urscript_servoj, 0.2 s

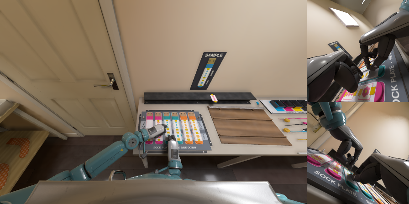R joints 7 25 -80 95 99 82 -66, 335 -94 31, 76 0 -64, 64 -12 76, 0, tips 16 42 125, 17 53 126, 7 44 67. L joints 11 18 -51 93 -120 16 136, 371 -68 38, 29 -51 -81, -40 70 -59, 0, tips 21 -44 80, 17 -47 124, 6 -43 75. Torso joints 426. Base. Head 0 50. Camera 111 0 628, 64 0 -77, 0 -100 0
servoj([0.1181, 0.4420, -1.3988, 1.6653, 1.7309, 1.4287, -1.1549]) # right
rq_move(255) # right
set_thumb([0.016, 0.042, 0.125]) # right
set_index([0.017, 0.053, 0.126]) # right
set_middle([0.007, 0.044, 0.067]) # right
servoj([0.1948, 0.3169, -0.8870, 1.6262, -2.0916, 0.2739, 2.3675]) # left
rq_move(255) # left
set_thumb([0.021, -0.044, 0.080]) # left
set_index([0.017, -0.047, 0.124]) # left
set_middle([0.006, -0.043, 0.075]) # left
set_torso([0.426])
set_base([0.000, 0.000, 0.0000])
set_head([0.0013, 0.8724])

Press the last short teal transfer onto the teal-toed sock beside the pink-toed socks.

servoj([0.1182, 0.4412, -1.3988, 1.6628, 1.7306, 1.4284, -1.1533]) # right
set_thumb([0.016, 0.047, 0.123]) # right
set_index([0.018, 0.048, 0.124]) # right
servoj([0.2001, 0.2910, -0.8958, 1.5954, -2.0921, 0.2649, 2.3548]) # left
set_thumb([0.021, -0.045, 0.080]) # left
set_middle([0.006, -0.044, 0.075]) # left
set_head([0.0001, 0.8711])
